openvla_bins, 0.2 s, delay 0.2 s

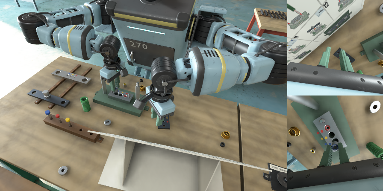R -135 -40 784, -3 70 71, -58 56 -59, 18. L 48 85 601, -4 71 71, -42 -65 63, 27. Base. Camera 617, 4 -70 -71

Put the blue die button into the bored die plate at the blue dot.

129 132 130 128 128 128 23 128 128 128 128 128 128 62 128 128 128
